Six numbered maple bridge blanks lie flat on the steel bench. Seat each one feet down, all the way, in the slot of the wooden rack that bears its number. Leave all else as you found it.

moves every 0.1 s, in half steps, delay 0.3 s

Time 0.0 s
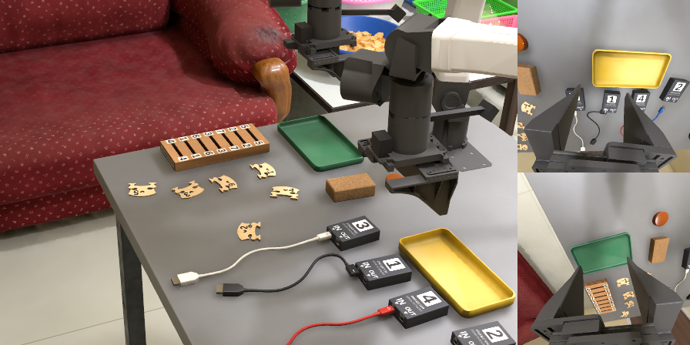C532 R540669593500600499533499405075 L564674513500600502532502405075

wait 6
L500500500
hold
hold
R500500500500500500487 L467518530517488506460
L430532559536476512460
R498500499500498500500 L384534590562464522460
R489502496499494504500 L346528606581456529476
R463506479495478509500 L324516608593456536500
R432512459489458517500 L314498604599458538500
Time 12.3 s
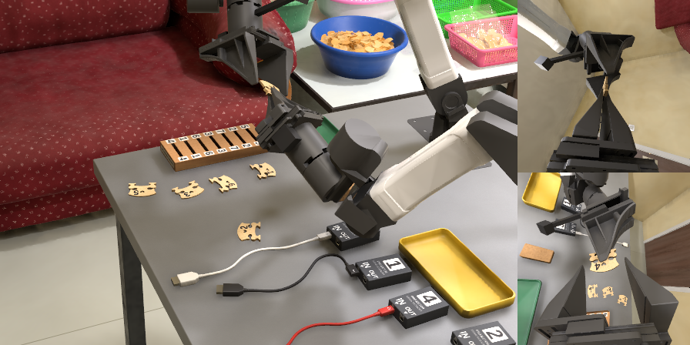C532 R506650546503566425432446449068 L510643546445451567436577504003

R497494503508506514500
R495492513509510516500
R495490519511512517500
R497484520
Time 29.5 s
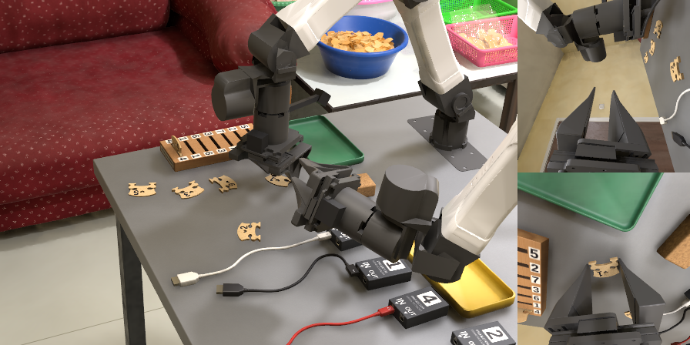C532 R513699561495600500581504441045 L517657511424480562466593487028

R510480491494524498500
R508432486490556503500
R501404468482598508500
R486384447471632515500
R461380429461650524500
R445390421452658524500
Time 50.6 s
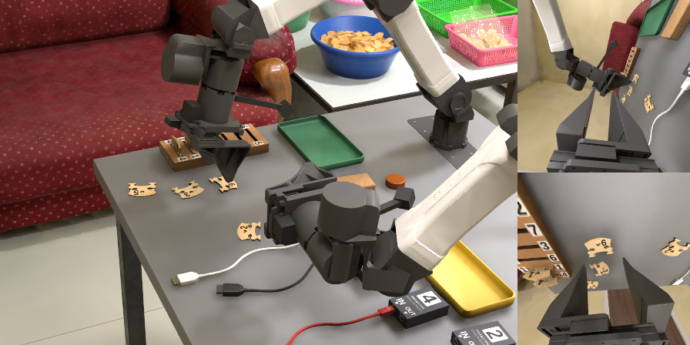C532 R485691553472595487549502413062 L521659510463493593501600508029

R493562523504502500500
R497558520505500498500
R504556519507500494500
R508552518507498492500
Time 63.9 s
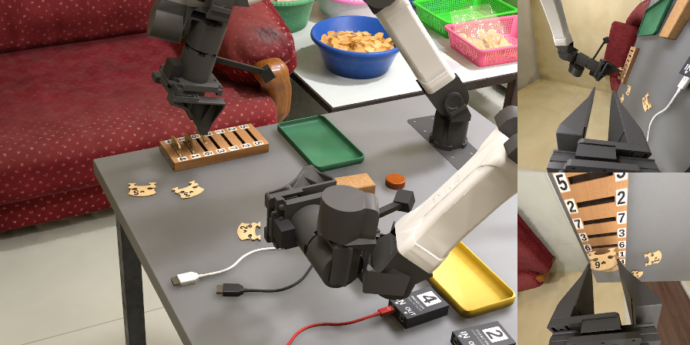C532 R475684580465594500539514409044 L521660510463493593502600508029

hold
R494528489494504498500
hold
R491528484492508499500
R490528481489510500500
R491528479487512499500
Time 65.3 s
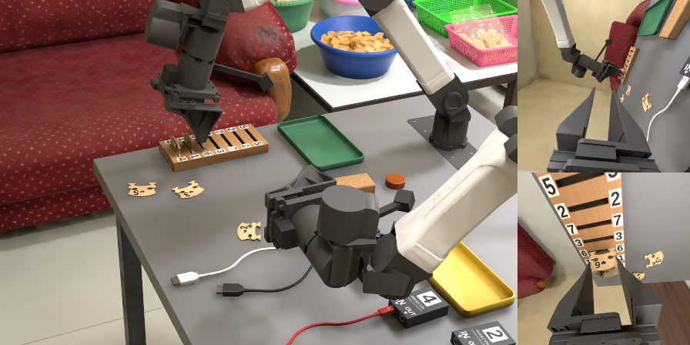C532 R475687579467594497535509407044 L521660510463493593502600508029

R471482493473498541500
R478488496473502543500
R487496499476504540500
R497500501
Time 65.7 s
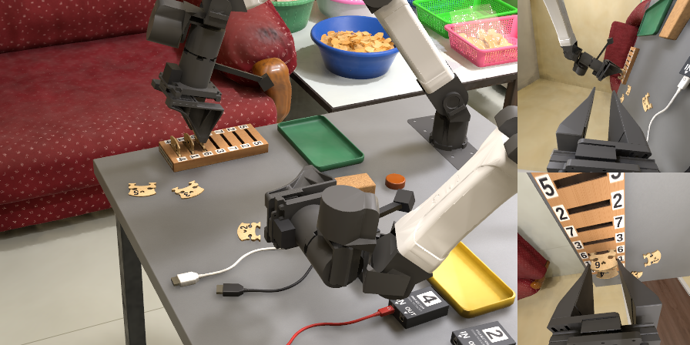C532 R475688580465593490537504407044 L521660510463493593502600508029

R505504504488504521500
R509506505491504512500
R510508506493504502500
L510480497
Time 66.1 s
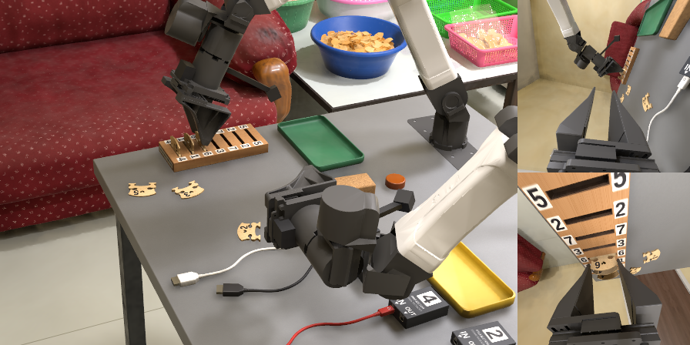C532 R476689580453586483536501407044 L521660509463493593502600508029

R511508504
hold
hold
R511508504497504497512
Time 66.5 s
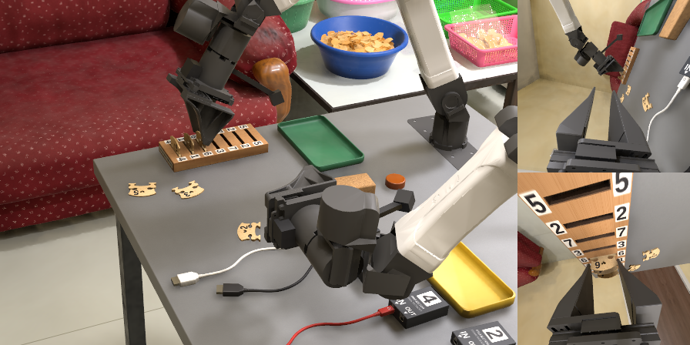C532 R476689580449584481536501407044 L521660510463493593502600508029

L510478497501502498500
hold
hold
R510484508501498498506 L499474502501490509500
R514450514505490498500 L479464509500468528500
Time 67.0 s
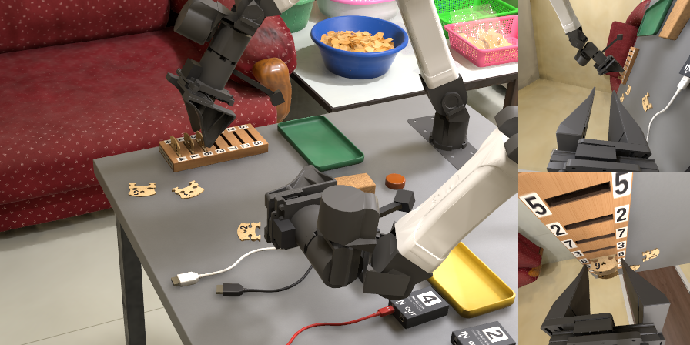C532 R476689580449584481536500407056 L521660510463493593502600508029

R518434513519472495500 L462454511498440544500
R519436505537444488500 L448444506493414557500
R505442491550416487500 L452436501489402562500
R498464478560392484500 L464436488489402558500
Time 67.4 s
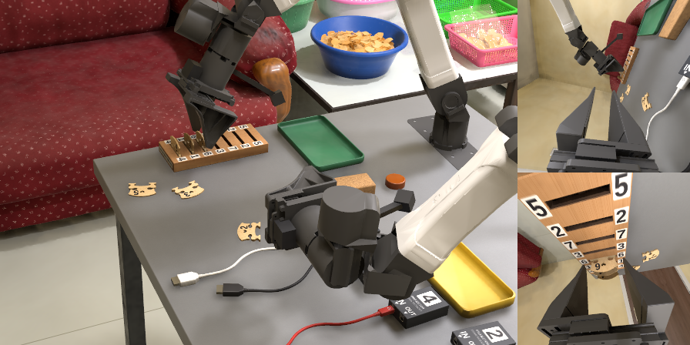C532 R477690581450584481537500407062 L521660510461494592502600508029

R499500463564376478500 L475440475490410550500
R504532456567370470500 L485448466491424539500
R508542456566370467500 L492456465493442529500
R505534455561368470500 L498460471
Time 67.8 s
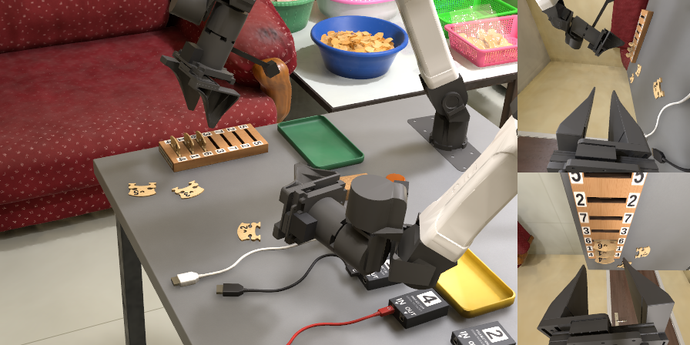C532 R475678580454587482559514421062 L517659513434489574484599501029

R500524449556368472500 L503460482498476516500
R501522442551370473500 L506462490499488513500
R504526439547376473500
R508536439540384473500
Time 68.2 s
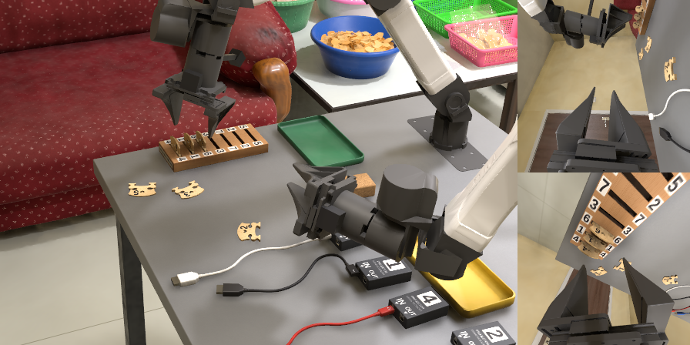C532 R473682571472595486593523470062 L516658511418484554475596490029

R511542444536400473500 L511468500
R512544451528420477500
R508544462522442481500
R507540477
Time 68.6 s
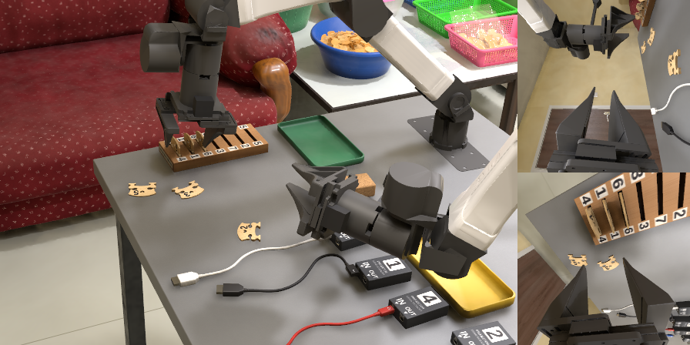C532 R471683560485599494595516528062 L515657509416483551474596489029

R504532489 L508466501
R501524498509490493500
R500516500
R498512499505496498500
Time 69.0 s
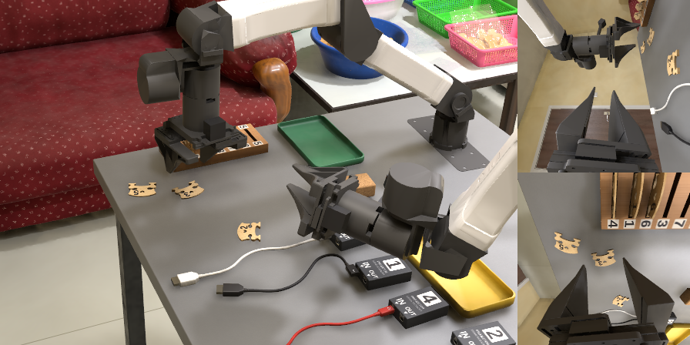C532 R472688552494600500582506557062 L515657509416484551475596488029

hold
hold
R493504495500500506500
R485498490497502514500
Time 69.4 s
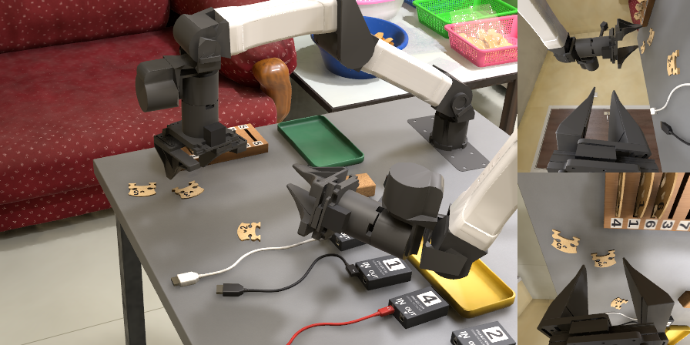C532 R472690552495600501581503559062 L515657510416484551475596488029

R483508489496504516500
R483506489
R481494488
R483486489495502518500
R488486491498502512500
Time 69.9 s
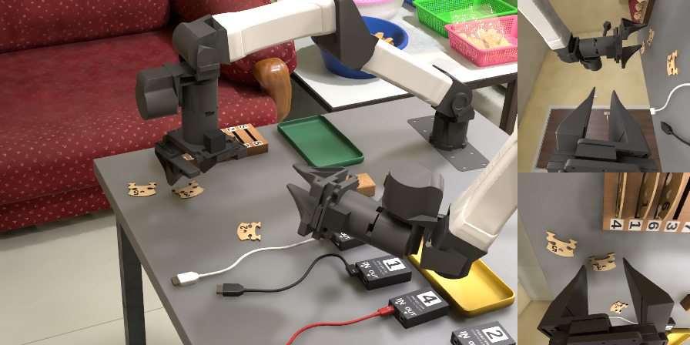C532 R472694552496600501581502559062 L515657510416484551475596488029

R495492492499502508500
R497492492
R497492492500502506480
hold
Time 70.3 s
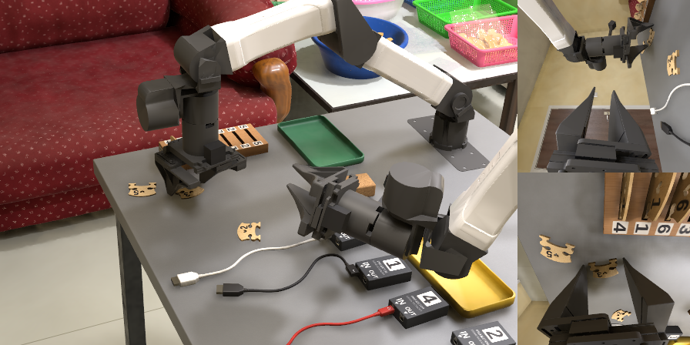C532 R471697552494600501581504558062 L515657510416484551475596488029

hold
R497492492498502506495
hold
hold
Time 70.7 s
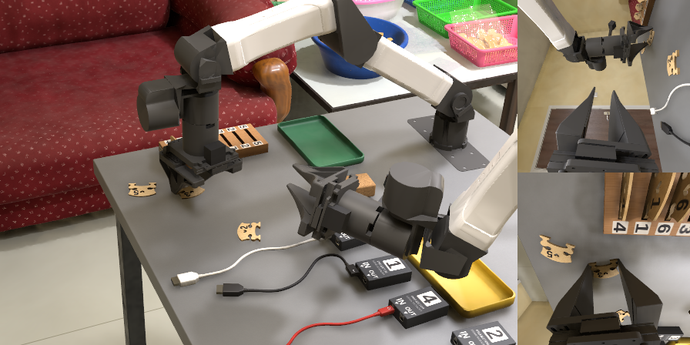C532 R471697552494600501581504558045 L515657510416484551474596488029

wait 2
R511458494494524504500
R525428497488548504500
R533408504481588505500
R537392510475620510500
R536398505472640513500
R542412497470648512500
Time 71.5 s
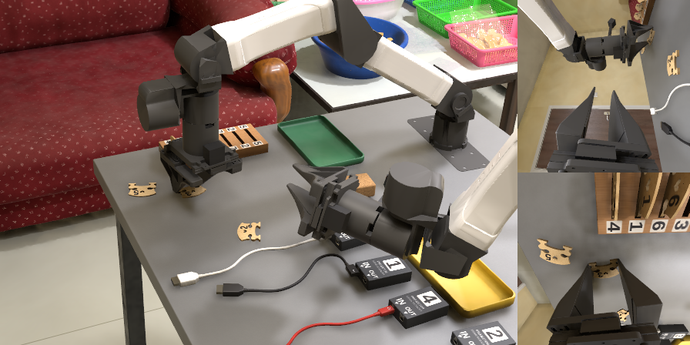C532 R473697552495600501586504550045 L515657510416484551474596488029

R544426487467648509500
R544436480466648506500
R542442473464648505500
R541446466463646503500
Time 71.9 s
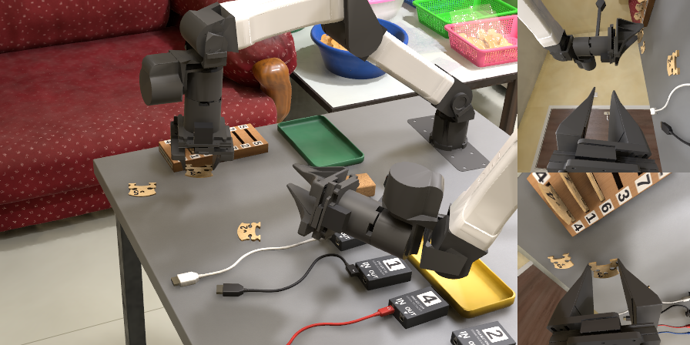C532 R477687553490599496599510497045 L515657510416484551474596488029

R535448460459646501500
R527448452457644501500
R518446447455644500500 L506468500
R509444443453644499500 L502474501501496509500
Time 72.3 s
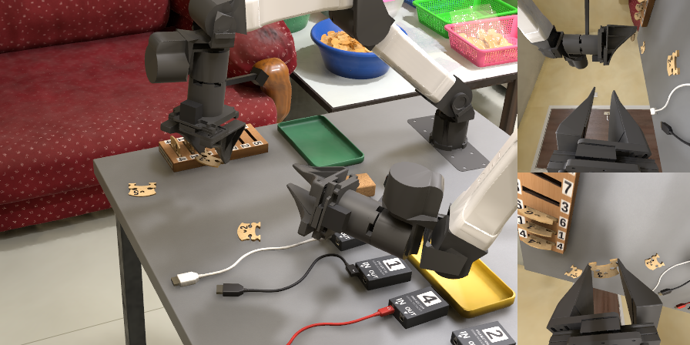C532 R484682551485599492578507438045 L515657510416484551474596488029

R501442441452644497500 L480502512497496501500
R495442440450642496500 L453534527497494492500
R487440444449640493500 L425550555495494490500
R484438447449636493500 L401568580
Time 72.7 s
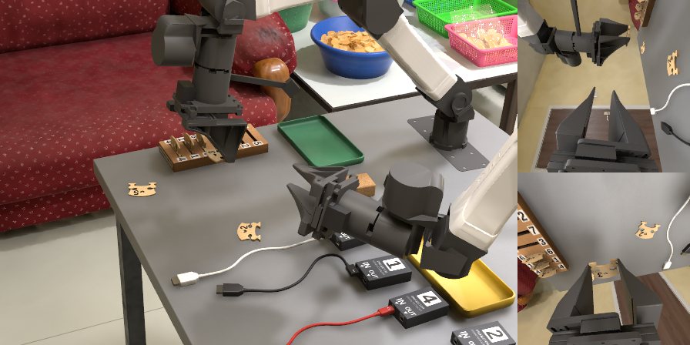C532 R487678546481597488535496407045 L515657510416484551474596488029

R479438454451626494500 L400582592
R478440462455612494500 L410580594
R479444471461592496500 L426562581492496486500
R481450478467572498500 L441544563494496489500
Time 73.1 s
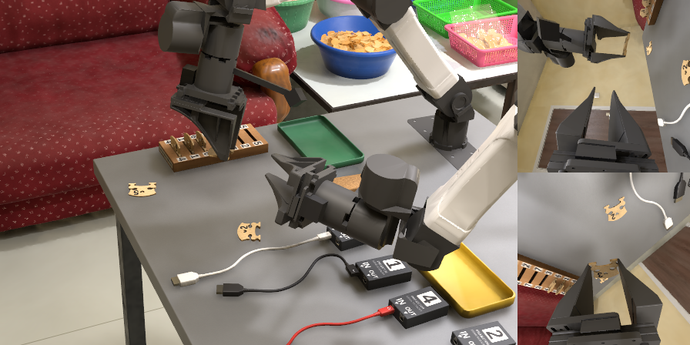C532 R488673538475596484470477408045 L506658517416481550473596489029

R486458486475550499500 L456532543494496493500
R492464493 L468528526496496494500
R494470498488518504500 L479532516
L486536509496498494500
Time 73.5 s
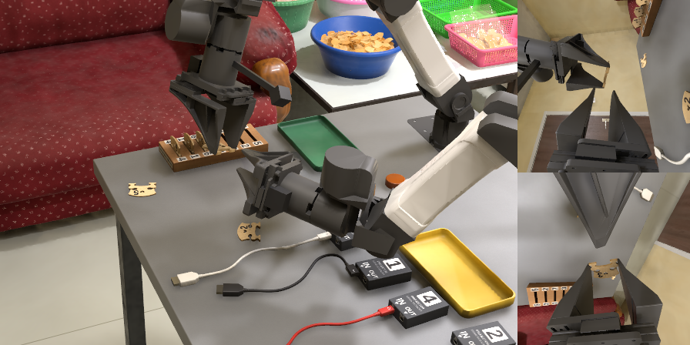C532 R486668534472594481436467431045 L497662530416484551475596489029

hold
R497474501493504506500
L492532505496498494500
hold
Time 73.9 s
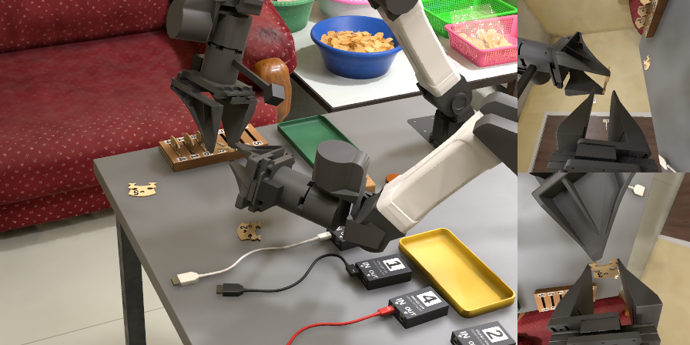C532 R486668533471594481430466437045 L495662531416483551474596489029

L491528507
L488534519494504493500
L482540531493506491500
L468542539493504491500
L463544541494502489500
L467542537493500491500
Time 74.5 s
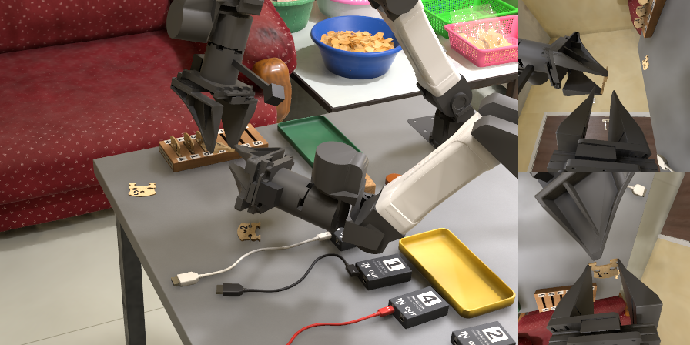C532 R486668533471594481430466438045 L494662532416483551475596489029

L474540529495498492500
L482538519
L487536512
hold
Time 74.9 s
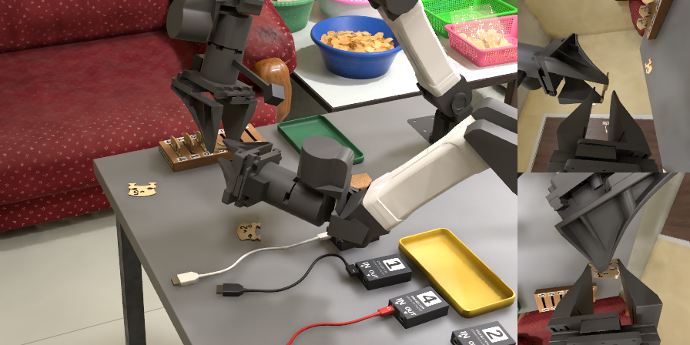C532 R486668533471594481430466438045 L490662536416483552474596490029

L491534507496498494500
hold
L492532505496498494472
hold
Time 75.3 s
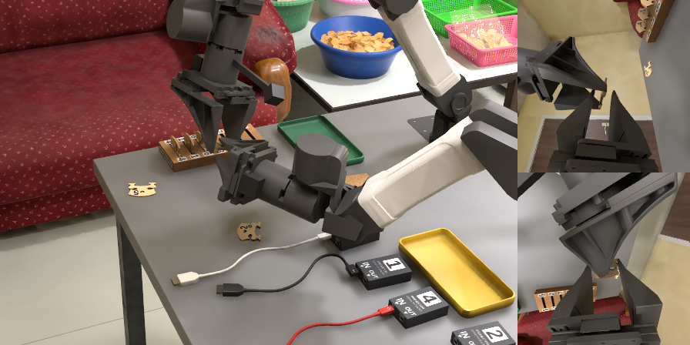C532 R486668533471594481430466438045 L489662537416484552475596489029

L493532506
hold
hold
hold
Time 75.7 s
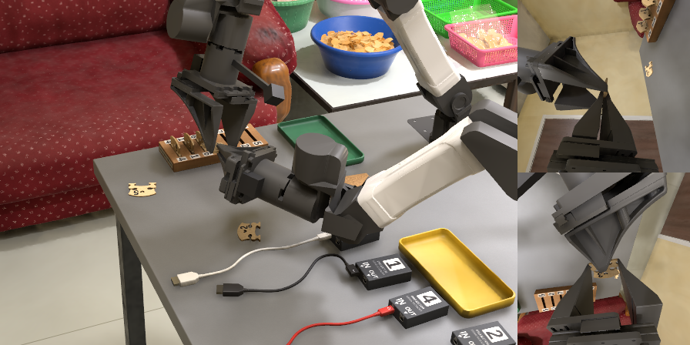C532 R486668533471594481430466438045 L489662537416484552475596490004

R499474502493502506511
hold
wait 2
R513468501485498499512 L507500503500504504500
R537458499473492486500 L534436500509516521500
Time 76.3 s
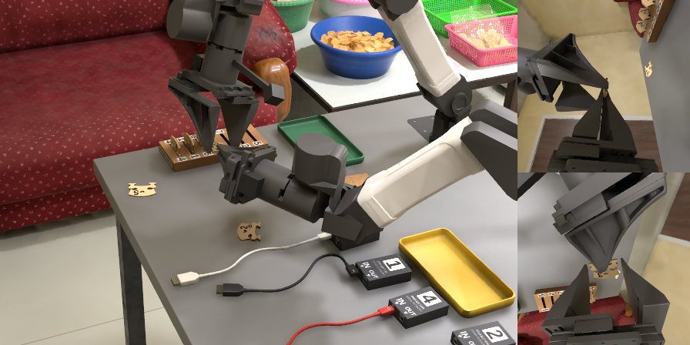C532 R486668533471594481430466438056 L489662537416484552475596490003

R561438504452486473500 L566392500516528536500
R582410514433482463500 L600368502521542551500
R595392526421480461500 L613374507522548554500
R596386530417478466500 L605404506522548549500
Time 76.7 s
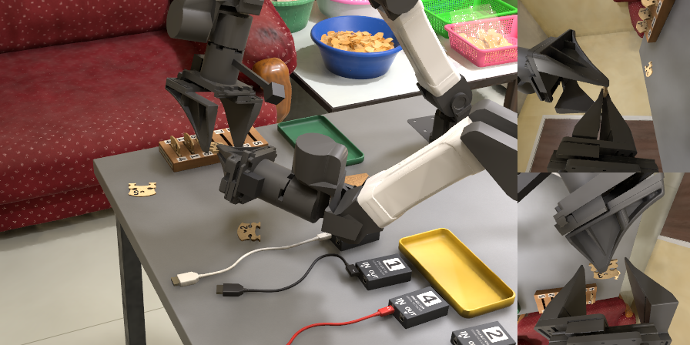C532 R486667533472594480430465438068 L489662537416484552475596490003

R591392526423480473500 L590422505520544544500
R580408520433480479500 L572428502517536541500
R565430514448484484500 L553438501513528533500
R548448510 L534454500
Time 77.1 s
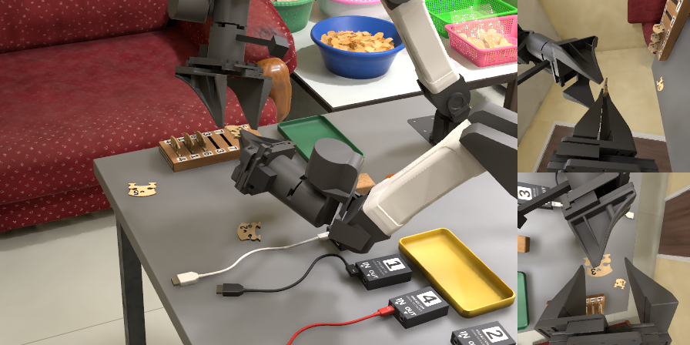C532 R493658538488587452426460446068 L499655539430468564459591501003

R536464507478492496500
R524472505487496499500 L507486498
R518478505493498502500
hold
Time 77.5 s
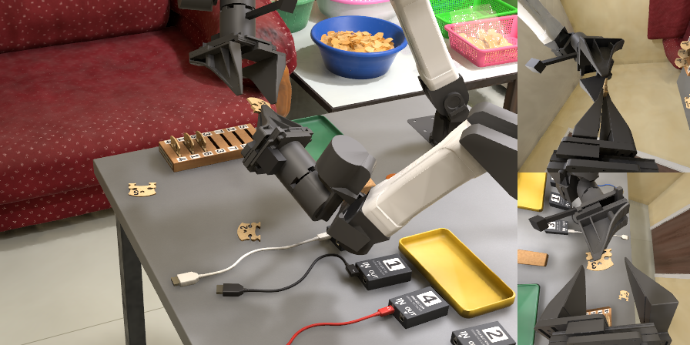C532 R500650541499573431424454453068 L507646539445454570447584513003

hold
hold
hold
R507486509500504504492 L498510495501502503500
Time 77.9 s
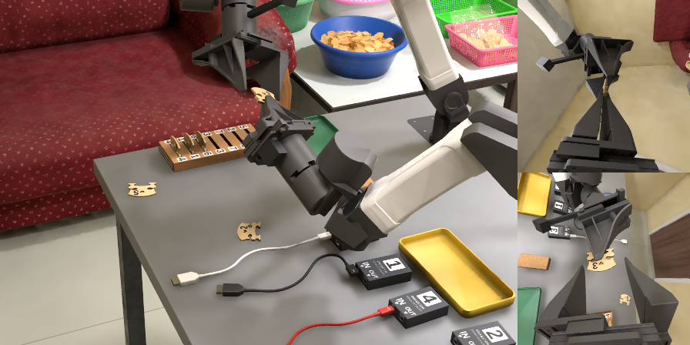C532 R502649541501570429424454454068 L508643540448452570445582515003

R500490511503510508500
R500492511505510508500
R499490513506512511500
hold
R498490510503508508500
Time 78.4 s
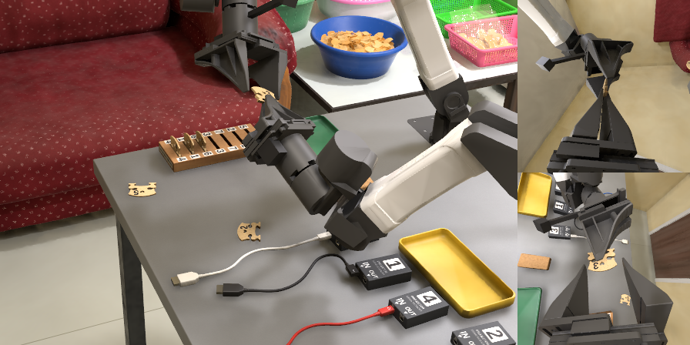C532 R502649541501570429424454454060 L508643540448452570445582515003

hold
hold
hold
R499492508503504503477
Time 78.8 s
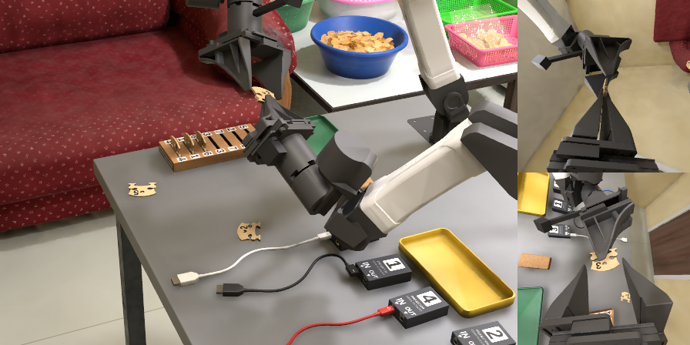C532 R503649542498571430424453455060 L508643540448452570445582515003

hold
hold
hold
hold
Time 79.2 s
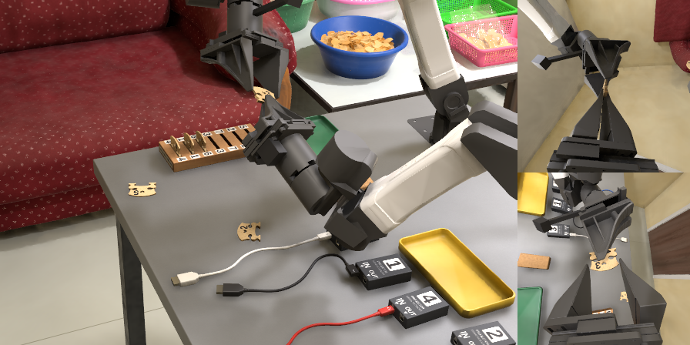C532 R502649542497571430424453455044 L508643540448452571445582515003

hold
R499492508503504503490 L497508497501502503513
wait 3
R496502522507496509500 L503502486500502500512
R491522546518480520500 L513490471500500500500
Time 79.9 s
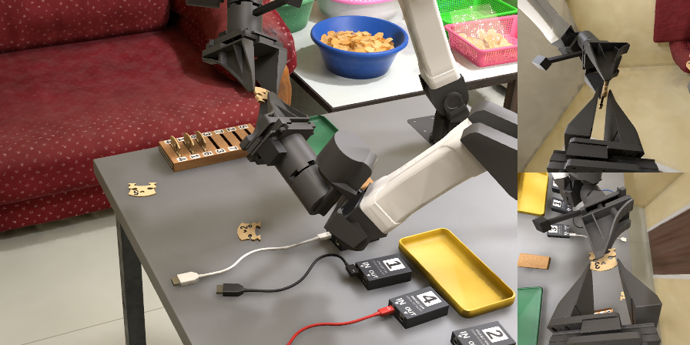C532 R502649542497571430424453455044 L508643540448452570445582515016

R478548579534458539500 L511500444497492492500
R460576615556434562500 L501522415491478477500
R444602630573416577500 L495520391489466472500
R433612631587404585500 L495508378488456474500
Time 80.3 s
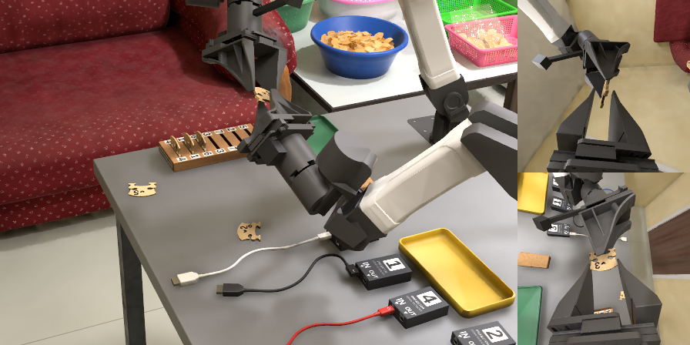C532 R502649543497572431426452454044 L508643539448452570445582515028

R430610627594396583500 L502506377486452475500
R426606626595392575500 L514510385484452475500
R419596623596396567500 L523516402485458477500
R413586610594402555500 L524518419486464480500
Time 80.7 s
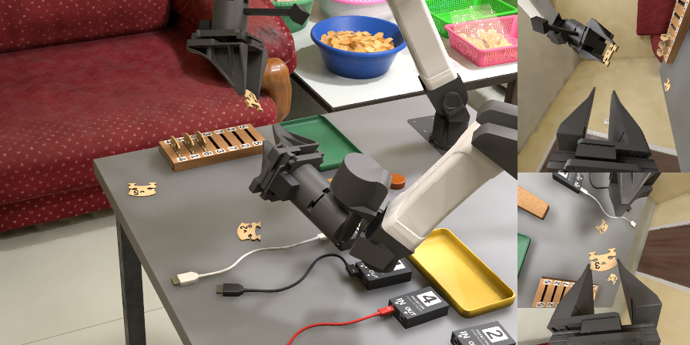C532 R496658556490585448458449425044 L509652527434465567458590505028

R419584595588416544500 L522514438489472485500
R424584580578430532500 L518510453492480488500
R439584564560446523500 L512502468
R459584546544464515500
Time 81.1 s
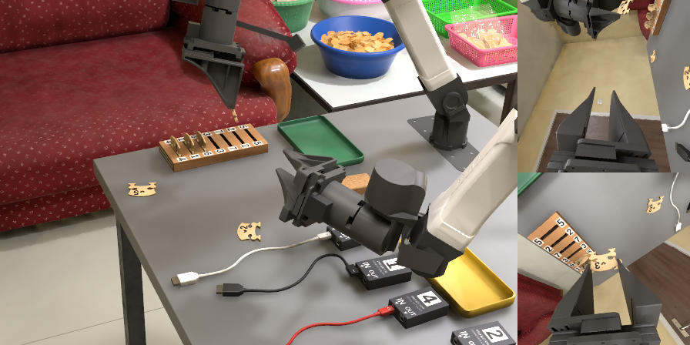C532 R488669571476594477510479403044 L512655513420478555469595493028

R476578529528478506500
R491568514516488502500
R496550505509494499500
R498536499505496498500
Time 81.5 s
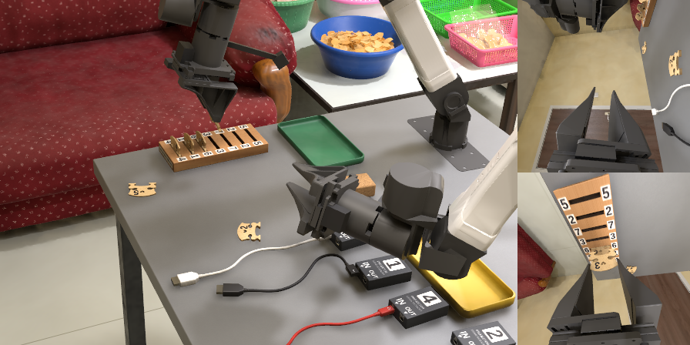C532 R481678579468595496535508407044 L515657509416483551474596489028

hold
hold
hold
hold
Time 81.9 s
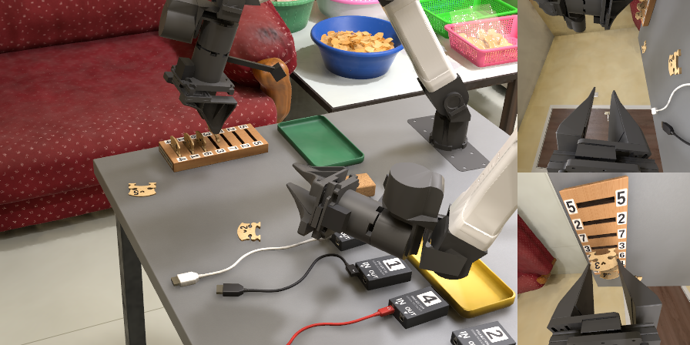C532 R480684582467594501539515409044 L515657509415483550474596488028

R495526502
R489530506505498498500
R486534508
R485538507503498497500
R487534501501498498500
R490530494497496497500
R490528492
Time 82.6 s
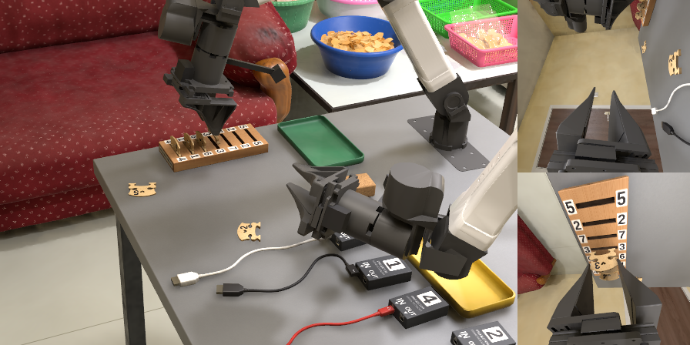C532 R480686582467595501539515409044 L515657509415483550474596488028

R490528492
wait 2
R490526492
R491526490494498498500
R488526487492504499500
R486526482489512500500
R487528478487514501500
R488528476485514501500
R491526486485508499500
R488520493485500501500
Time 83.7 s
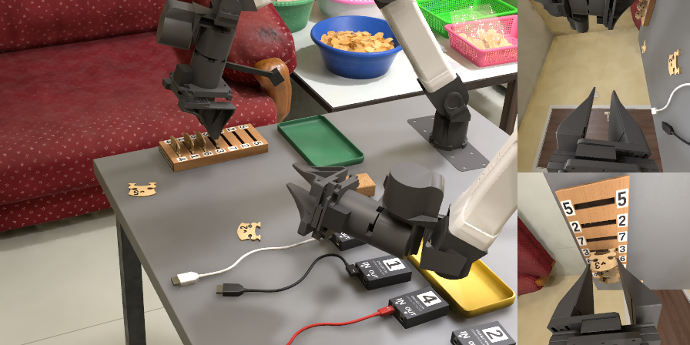C532 R480687582468595500539514409044 L515657509415483550474596488028

R487504495483494504500
R488488493481488510500
R479484492481484516500
R474482490481482523500
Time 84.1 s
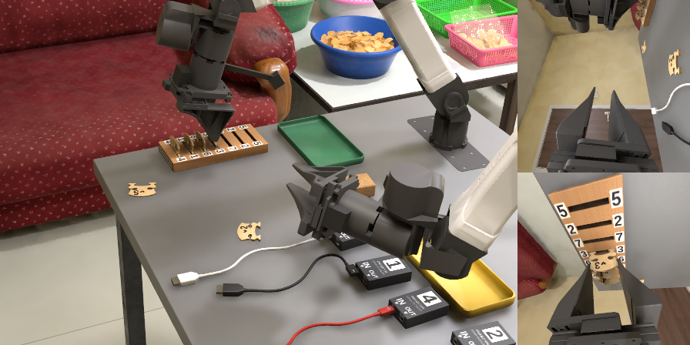C532 R480688581468595499535511407044 L515657509415483550474596488028

R471480491476490534500
R471482493473500541500
R477488498473502543500
R487494501476504540500
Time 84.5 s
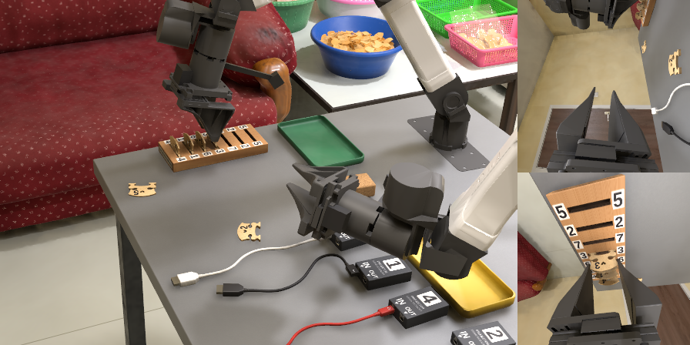C532 R480688582468594493538506408044 L515657509415483550474596488028

R497500501
R506502502488504521500
R510506502492504510500
R512508502
